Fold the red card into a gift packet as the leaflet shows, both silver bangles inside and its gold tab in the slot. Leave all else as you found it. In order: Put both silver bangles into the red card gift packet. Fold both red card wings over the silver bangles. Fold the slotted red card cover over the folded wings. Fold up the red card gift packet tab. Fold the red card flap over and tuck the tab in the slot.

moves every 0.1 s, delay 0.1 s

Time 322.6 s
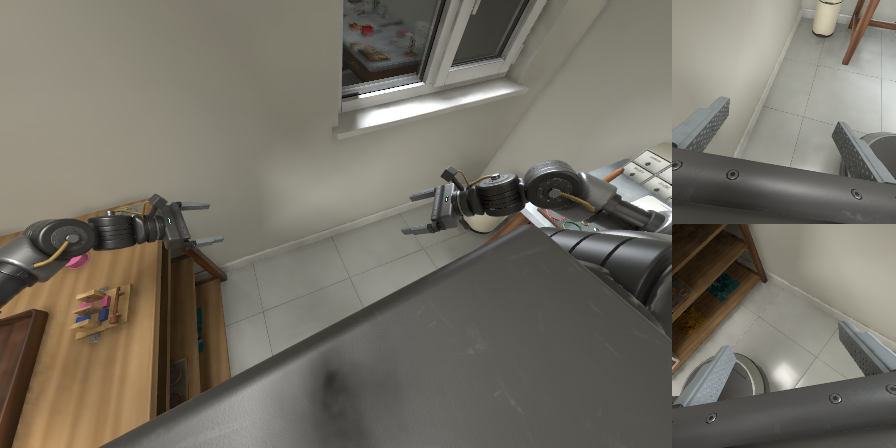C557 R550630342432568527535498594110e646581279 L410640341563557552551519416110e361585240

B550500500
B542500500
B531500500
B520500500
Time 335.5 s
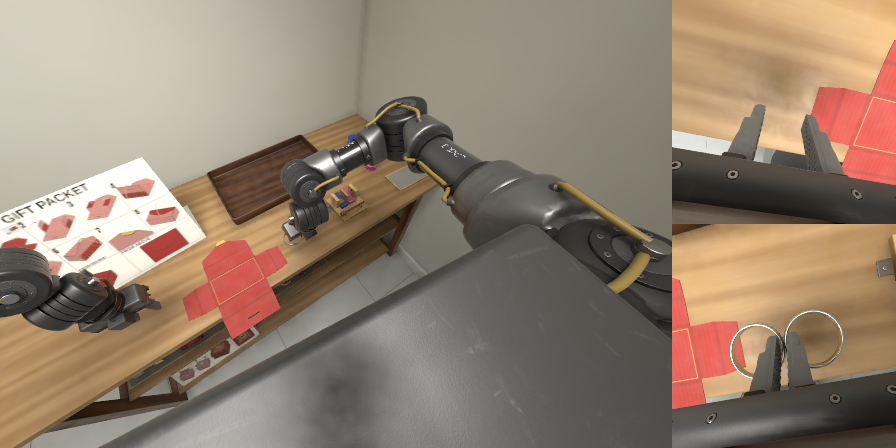C557 R471655343476591534581500559008e530570352 L378655281489598513582502558040e349559231

R457499466e440483474
R457499466500501500500e443488469
R457499466e449495466
R458501467
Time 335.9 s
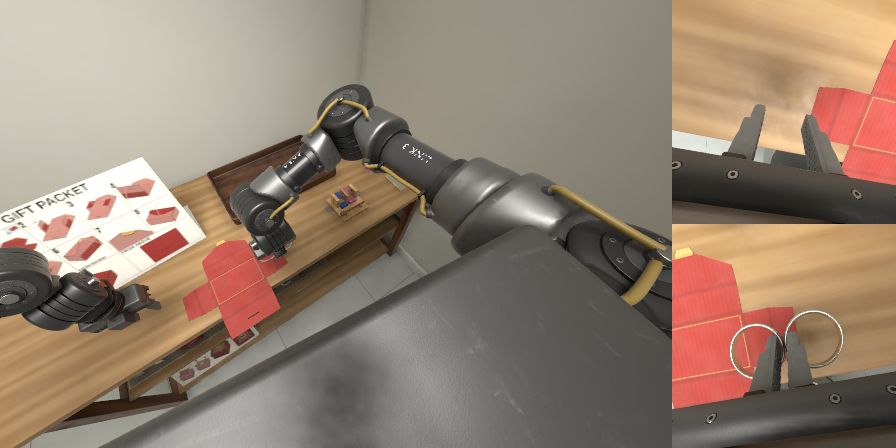C557 R450654327476591534581500558008e503562341 L378655281489598513582502558040e349559231

R460503469
R468510474
R476517480
R483522487e489523482
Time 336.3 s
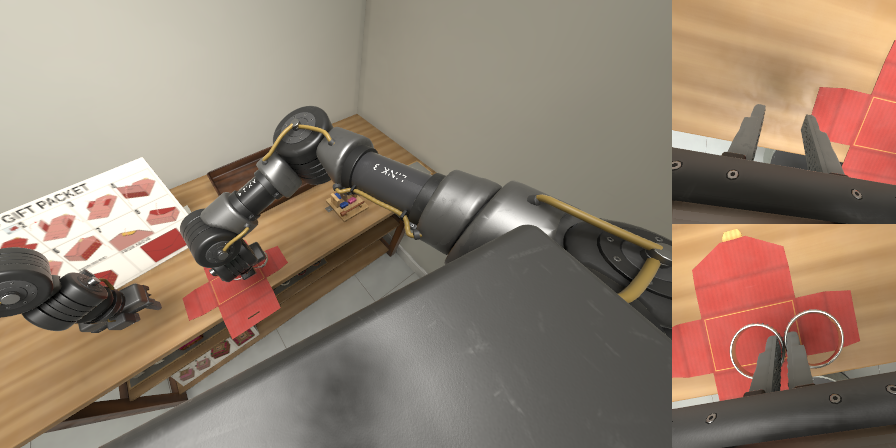C557 R433657314476591534582499558008e488565328 L378655281489598513582502558040e349559232

R487525490
R490523492500500501500
R493518494e498518490
R497510496e501512496
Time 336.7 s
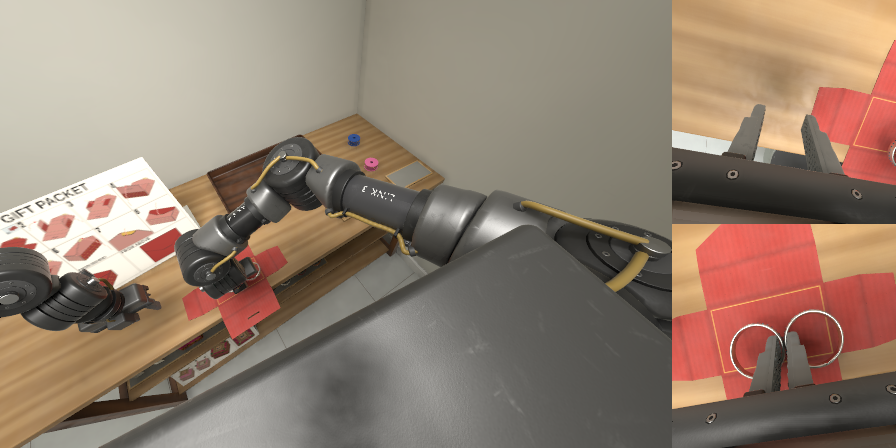C557 R427666309476591534582500558008e484574320 L378655281489598513582502558040e349559231

hold
hold
hold
hold
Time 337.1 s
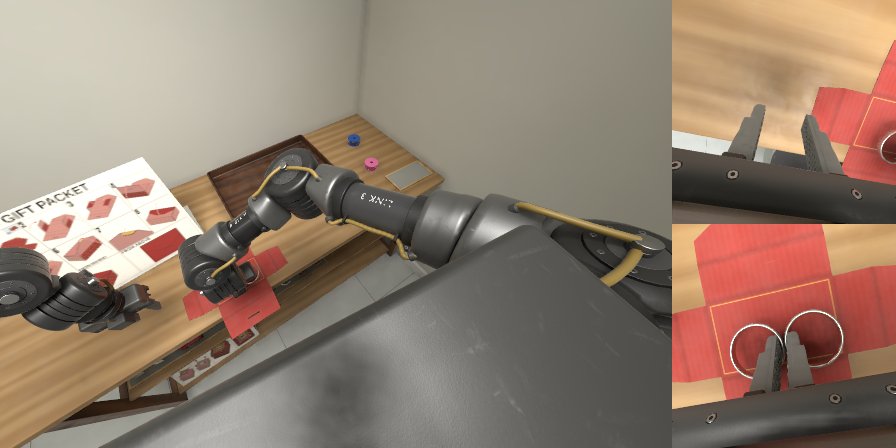C557 R426669308476591534582500558008e484577319 L378655281489598513582502558040e349559232

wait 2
R501501501 L501499501
hold
R501500500
hold
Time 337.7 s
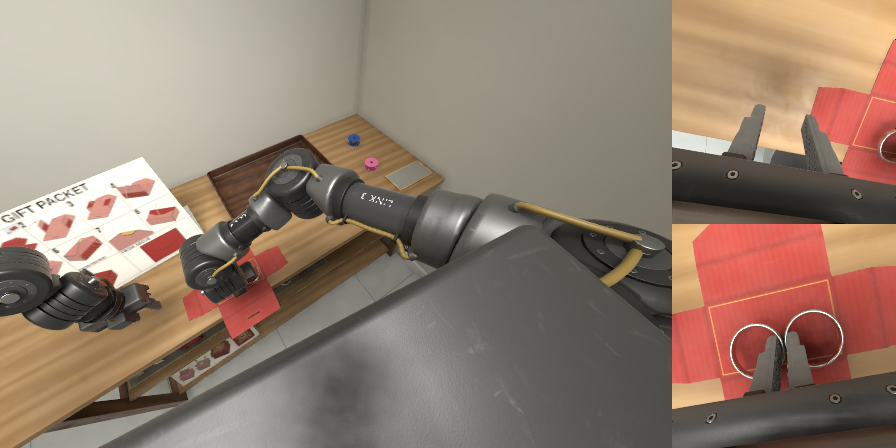C557 R426669308476591534582500558008e484577319 L378655281489598513582502558040e349559232

hold
R493501499e499507495
R488504499500501500500e498513491
R491508498e499515491
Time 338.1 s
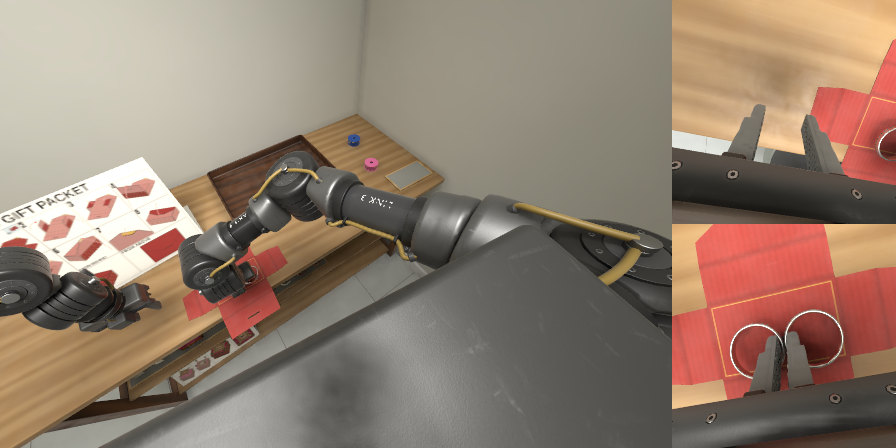C557 R424670308476591534582500558008e484578318 L378655281489598513582502558040e349559232

R496509499500500500517e501512495
R499506499e502508498
R500502500
hold
